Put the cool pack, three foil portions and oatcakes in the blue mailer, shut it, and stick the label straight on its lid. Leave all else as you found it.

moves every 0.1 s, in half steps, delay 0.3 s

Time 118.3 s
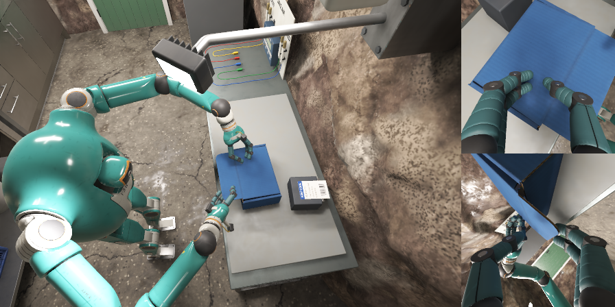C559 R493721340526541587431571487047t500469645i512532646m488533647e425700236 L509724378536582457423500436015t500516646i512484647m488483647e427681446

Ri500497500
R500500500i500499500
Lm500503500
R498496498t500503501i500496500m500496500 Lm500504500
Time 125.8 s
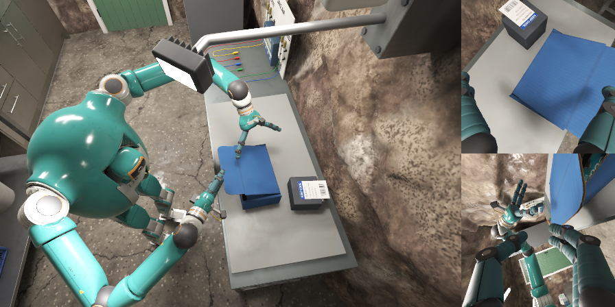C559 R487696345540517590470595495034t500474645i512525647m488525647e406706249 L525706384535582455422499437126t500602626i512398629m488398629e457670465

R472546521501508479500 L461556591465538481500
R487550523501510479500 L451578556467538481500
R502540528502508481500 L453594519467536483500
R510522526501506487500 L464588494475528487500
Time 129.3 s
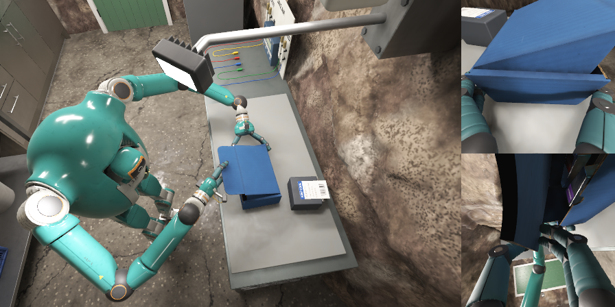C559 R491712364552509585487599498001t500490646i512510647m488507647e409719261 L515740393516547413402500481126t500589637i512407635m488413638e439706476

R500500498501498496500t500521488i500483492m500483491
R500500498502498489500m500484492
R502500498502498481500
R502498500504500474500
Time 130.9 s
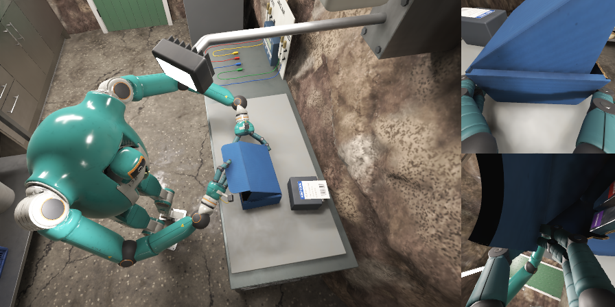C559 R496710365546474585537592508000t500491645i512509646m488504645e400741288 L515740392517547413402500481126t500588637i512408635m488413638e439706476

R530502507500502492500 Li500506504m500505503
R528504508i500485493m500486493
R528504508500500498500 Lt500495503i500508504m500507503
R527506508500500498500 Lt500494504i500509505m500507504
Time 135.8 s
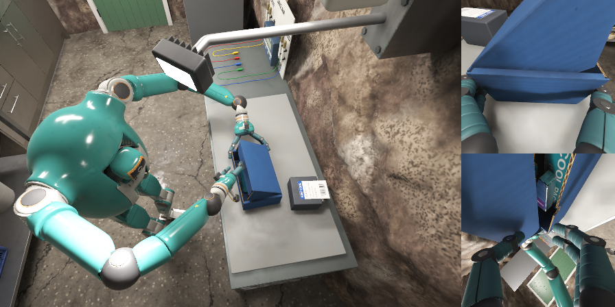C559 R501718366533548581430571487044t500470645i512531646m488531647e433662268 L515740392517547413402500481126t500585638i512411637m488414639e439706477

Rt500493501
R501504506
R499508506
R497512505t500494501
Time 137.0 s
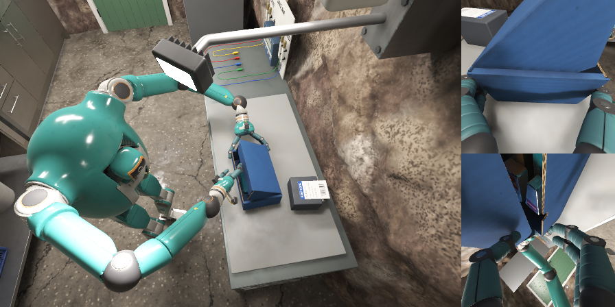C559 R499723365533548581430570487051t500463646i512531646m488531647e433665267 L515740392517547413402500480126t500586638i512413637m488415639e439706477

Rt500501500
hold
Rt500501500
hold
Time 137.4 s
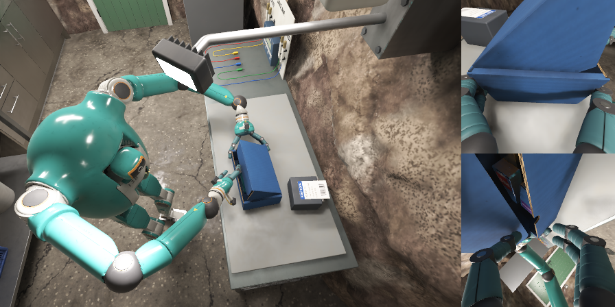C559 R498726366533548582430570487049t500465646i512531646m488531647e433667267 L515740392517547413402500480126t500586638i512413637m488415640e438706477

L500500500500500500500t500482508i500515507
R502502500
hold
hold
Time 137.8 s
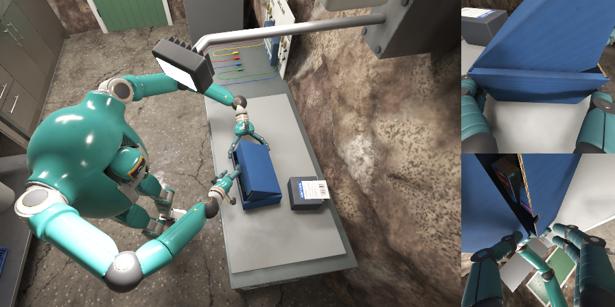C559 R497726366533548582430570487048t500466646i512531646m488531647e433668267 L515740393517547413402500480126t500586638i512413637m488415640e438706477

Rt500499500
Lt500491505i500507504m500509505
Rt500499499 Lt500499500i500500501m500500501
Lt500502499i500498499m500499499
Lt500503498i500498499m500498498
Lt500503497i500497499m500497497
Lt500508494i500492496m500489493
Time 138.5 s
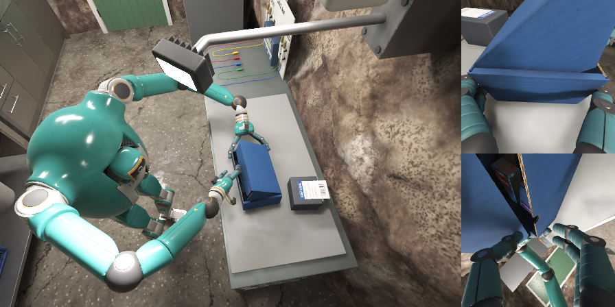C559 R498726366532548582430570487047t500467645i512531646m488531647e433668267 L515740393518547413402500480126t500587637i512411636m488413639e438706477

Rt500498501 Lt500509493i500490494m500489493
Li500491494
Li500498498
Li500501501
Rt500497501
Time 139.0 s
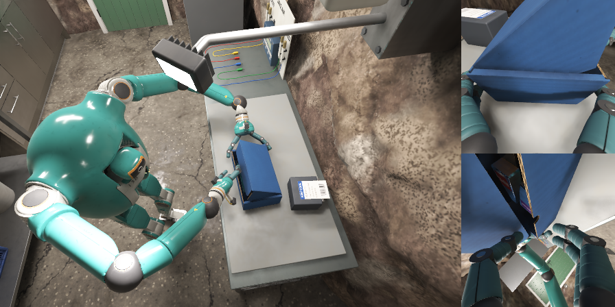C559 R498726366532548582430570487047t500467645i512531646m488531647e433668267 L515740392517547413402500480126t500595632i512403632m488405633e438706477

L498500502500502500500
L496494511
L494484528
L493472541502500500500t500492507i500508504m500509506
L496464546t500488510i500511507m500513509
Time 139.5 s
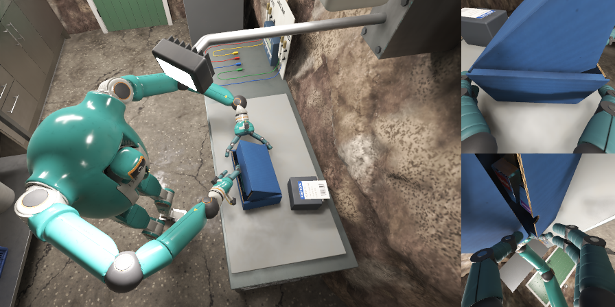C559 R498726366532548582430570487047t500467645i512531646m488531647e433668267 L515740393517547413402500481126t500598629i512401631m488402632e438706477

L509448541504498501500t500488510i500511507
L527428529509494504500t500494505i500510507m500509506
L541406517513492505500i500505503m500503502
Rt500497500 L548398514517492504500t500493503i500507503m500507503
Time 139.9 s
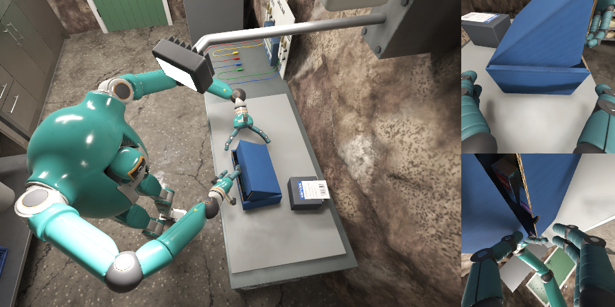C559 R498726366532548582430570487047t500467646i512531646m488531647e433668267 L514734400517547414402501481126t500593633i512407635m488408636e436702481

L554402502519490504500t500497502i500503502m500501501
L560410482520488506500i500501501
L555440453518488506500
L546478424518490506500
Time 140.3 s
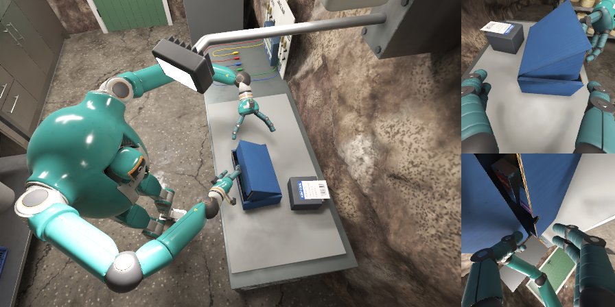C559 R498726366532548582430570487047t500467646i512531646m488531647e433668267 L520719405519554418403500477126t500587639i512415640m488416641e441689481

L533508419515492505500
L518516434511494502500
L505522458
L494524475502498500500
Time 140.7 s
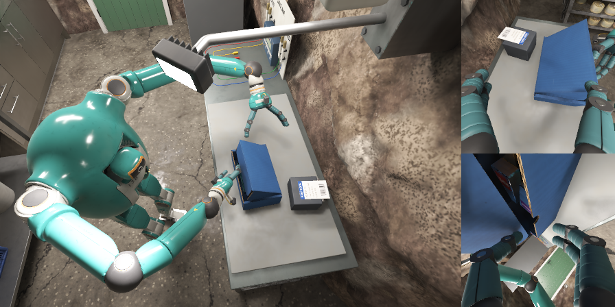C559 R498726366532548582430570487048t500466645i512531646m488531647e433668267 L533704397523567430405499468126t500584640i512417641m488417642e454678469

L490526482
Rt500498501 L489526486
L491522490
hold
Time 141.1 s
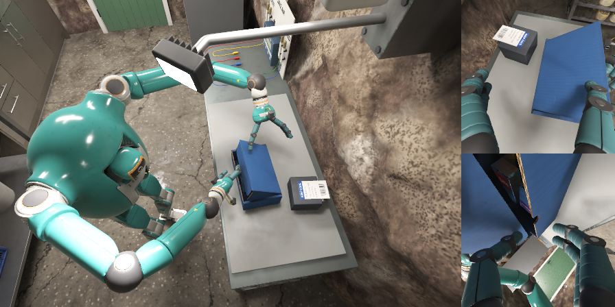C559 R498726366532548582430570487048t500466645i512531646m488531647e433668267 L535708386524571434406500466126t500584640i512417641m488417642e458679463

hold
hold
hold
Rt500496500 L498506500
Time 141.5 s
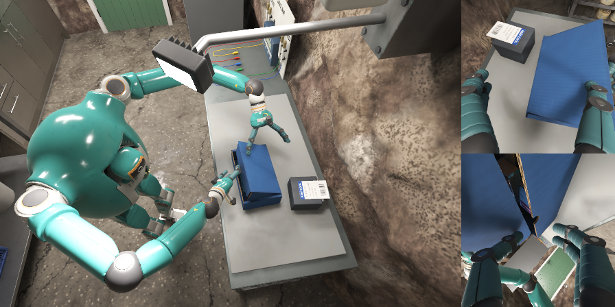C559 R498726366532548582430570487047t500467646i512531646m488531647e433668267 L533712384524571434406500466126t500584640i512417641m488417642e457681463

L495512503500498500500
R500500500 L492516502t500499499
R498500500 L492516502500498498500
R494500499 L490518500
R491500498 L489520498
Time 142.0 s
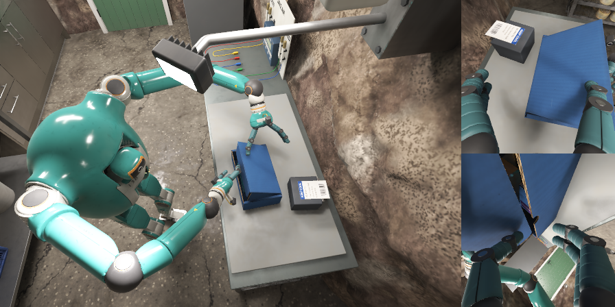C559 R498726366532548582430570487047t500467646i512531646m488531647e433668267 L533712384524571434406500466126t500584640i512417641m488417642e457681464

R485498497 L489524498
R480498494t500495501 L489524498t500500501
R480492476t500497501 L489526498
R480488455t500504500i500496500m500496500 L487528499
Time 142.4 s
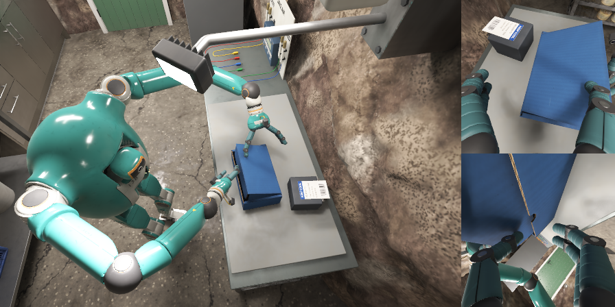C559 R496726365532548582430570487047t500467645i512531646m488531647e432667266 L531716384525570434407500464126t500583639i512417641m488417642e455683466

R480486431499496496500t500512500m500495500 L489528498t500501500
R484486411498492492500t500513499i500496500m500495500 L491526498t500501500
R496490400495486487500t500506499i500496500m500495500 L493526497
R505492396494482481500t500505499i500496500m500495500 L496522499
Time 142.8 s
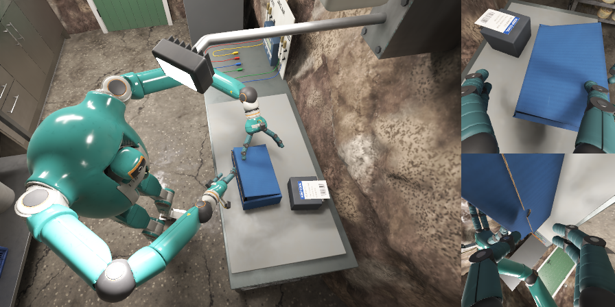C559 R492725360533548581430570487050t500464646i512531646m488531647e429665261 L528721383525571434407500464126t500583640i512417641m488417642e454685467

R509494397493480479500i500496500 L498518498
R511494397494480481500i500499500m500498500e467516471 L498516498
R511494397494480481500t500510498i500494499m500493498 L498512500
R512494399493480479500t500502500i500498500m500497500 L500508500
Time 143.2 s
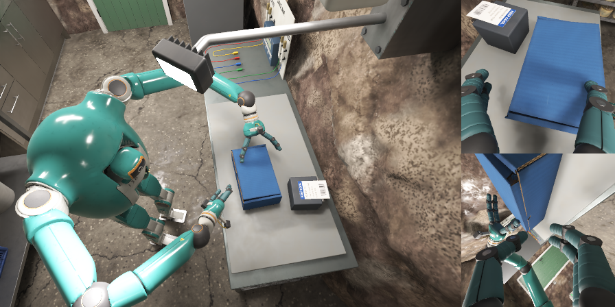C559 R490722343530548582437575480035t500474645i512526646m488525647e418668248 L527726383525570434407500464126t500584640i512417641m488417642e453688468

R511494397493480479500t500509497i500493498m500492498 L500504500
R512494399493480479500t500496501i500501501m500503501
R511494397491480479500i500501501
R510494399491480479500t500494502
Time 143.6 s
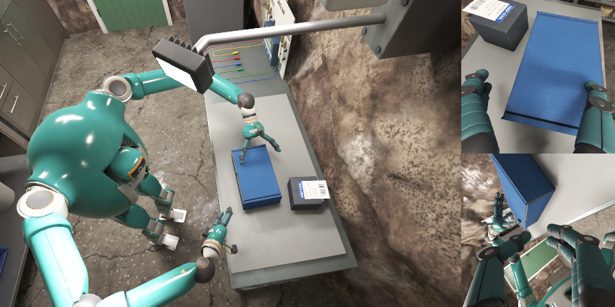C559 R493721320526548584453582468024t500480644i512522646m488520646e411671243 L526729383525570434407500464126t500584640i512417641m488417642e453689468

R510494401494482481500e517506512 Lt500501499
R510496409494482481500
R510494428494486485500
R507496449496490491500
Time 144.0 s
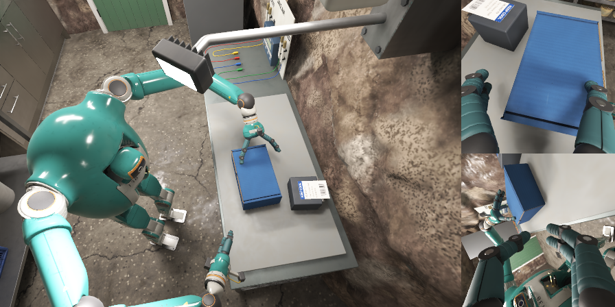C559 R495720298521549585472586457025t500479645i512521646m488521646e410674242 L526729383525570434407499464126t500584640i512417641m488417642e452689468

R504498472
R502500491500498498500
Lt500499500
hold
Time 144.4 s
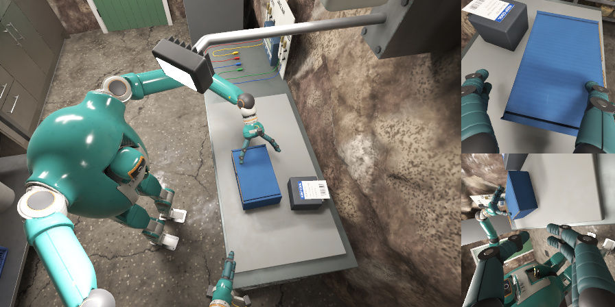C559 R497719279517550585489587451028t500477645i512522647m488522647e416676247 L526729383525571434407500464126t500585640i512417641m488417642e452689468

hold
Lt500499501
L502488498t500497502i500504502m500504502
L502464491
L506454474502488502500t500496503m500504502
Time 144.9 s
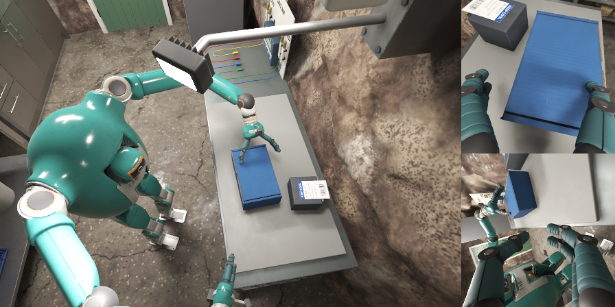C559 R497719278516550585490587451028t500477645i512522647m488522647e416676247 L526729383525571434407500465126t500584639i512417641m488417642e452689468

L511464450505468505500t500497502i500504502m500506503
L516478427508452508500t500499501i500501501m500501501
L522484415508446508500t500495502i500505502m500506502
L523488411506444509500t500500501i500499500m500499499
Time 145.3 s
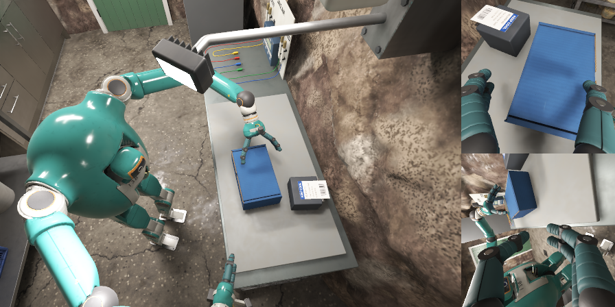C559 R497719278517550585490587451028t500477645i512522647m488522647e416676247 L527722379529572437409500458126t500581642i512420643m488420644e454686467

L523488411506444509500t500501500i500499500
L523490413508444508500t500502499
L524490417508448506500
L518492428506456507500
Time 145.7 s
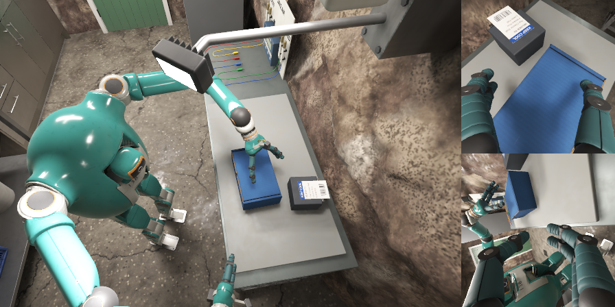C559 R497719278517550585490587451028t500477645i512522647m488522647e416676247 L532719364544576453428498431126t500578644i512423644m488425645e462679453

L513494448505466505500m500499500
L505498470502480502500
L501498487500492500500
hold
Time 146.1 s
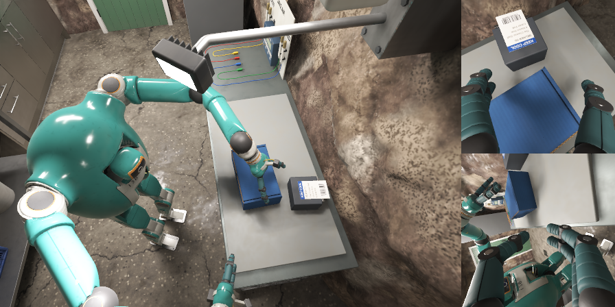C559 R497719278517550585490587451028t500477645i512522647m488522647e416676247 L537717346553581477461500408126t500580643i512421644m488422644e468675426

hold
hold
hold
hold
L502502500
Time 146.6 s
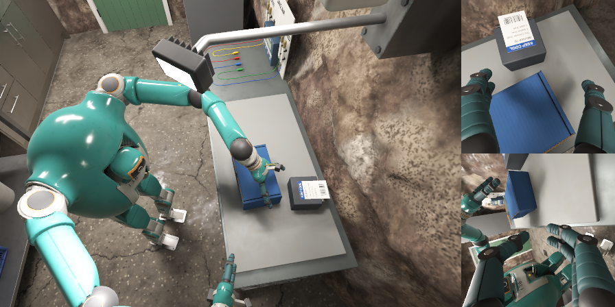C559 R497719278517550585490587451028t500477645i512522647m488522647e416676247 L538716343555582481467500406126t500580642i512421644m488421644e468673419

hold
L500502500
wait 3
B501497502
B503493506
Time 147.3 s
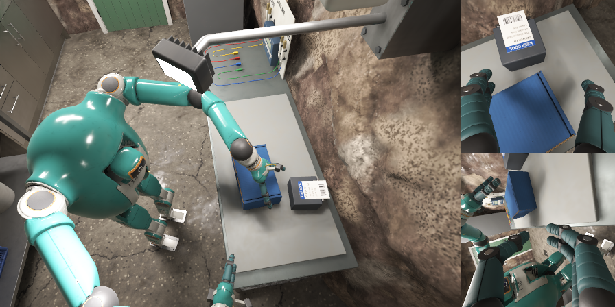C559 R497719278517550585490587451028t500477645i512522647m488522647e416676247 L538717343555582481467500406126t500580642i512421644m488421644e468674419

B506488510
B509483514
B511479518
B513475522
B515471525
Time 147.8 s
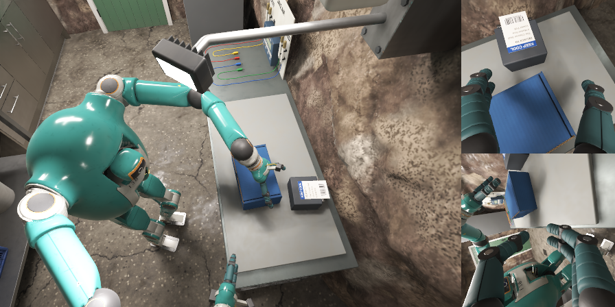C559 R499719277515550585491587451028t500477645i512522647m488522647e419676245 L539717343555582482468500405126t500580642i512421644m488421644e467674417

B517468527
B518466529
B518465530
B519464532
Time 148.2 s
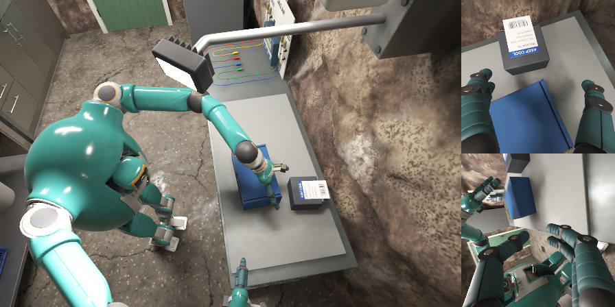C559 R508719274510550586494587450028t500477645i512522647m488522647e430676237 L543717343556582485474500403126t500580642i512421644m488421644e467674412

B519464532
R500500500 B519464531
B519465530
B518466529
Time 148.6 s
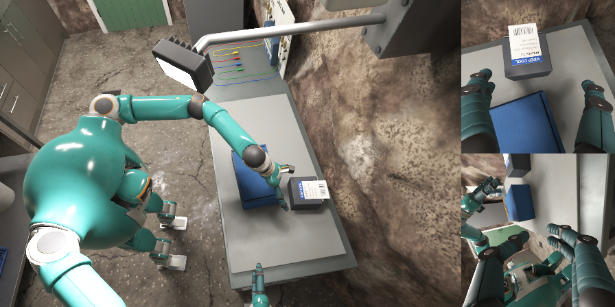C559 R521719271502550587498587450028t500477645i512522647m488522647e446676227 L550717342557582490483500401126t500580642i512421644m488421644e468674405

B516469527
B514472524
B513475521
B511479518
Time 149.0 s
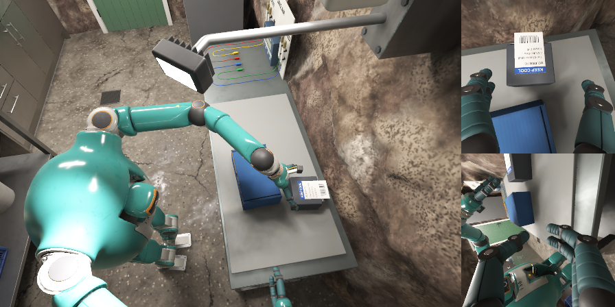C559 R534719268494550586503587450028t500477645i512522647m488522647e464676218 L557717342558582496492500400126t500580642i512421644m488421644e469674397

B508484514
B506488510
B503493506
hold
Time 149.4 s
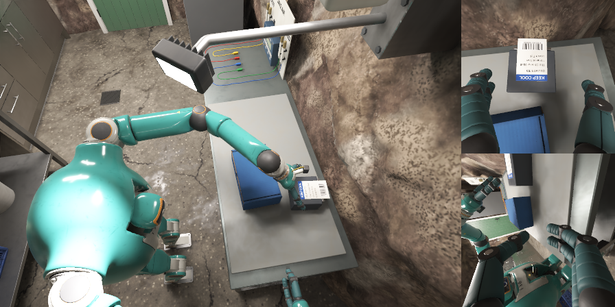C559 R544719267488550586506587450028t500477645i512522647m488522647e477676213 L561717342558582500499500400126t500580642i512421644m488421644e471674392

hold
hold
hold
hold
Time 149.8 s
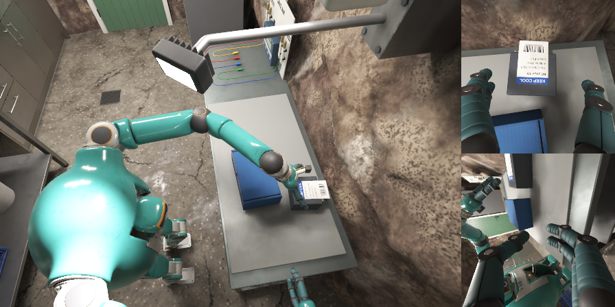C559 R547719267486550586507587451028t500477645i512522647m488522647e481676211 L563717343558582501501500400126t500580642i512421644m488421644e471674390

L507518505
L515542513500498500500
L520558516
L519560512500498500500
